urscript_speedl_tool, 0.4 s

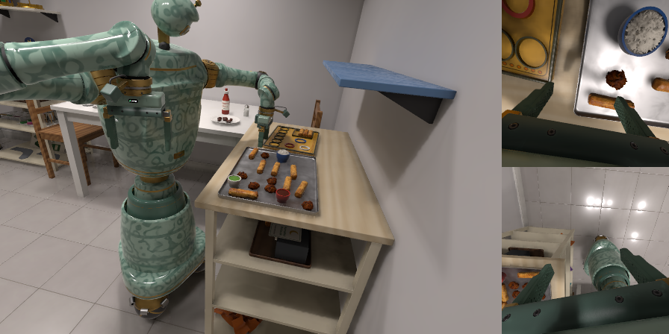R -239 239 568, -1 100 0, -100 -1 -10, 110. L 89 398 1091, 0 100 1, -27 1 -96, 101. Base. Camera 460, 4 44 90, 100 -8 0

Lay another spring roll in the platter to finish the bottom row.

speedl(in_tool([0.000, 0.000, 0.000, 0.00, 0.00, 0.00]), a=5) # right
rq_move(0) # right
speedl(in_tool([-0.052, 0.120, 0.023, 0.01, 0.01, -0.01]), a=5) # left
rq_move(22) # left
set_base([0.000, 0.000, 0.000])
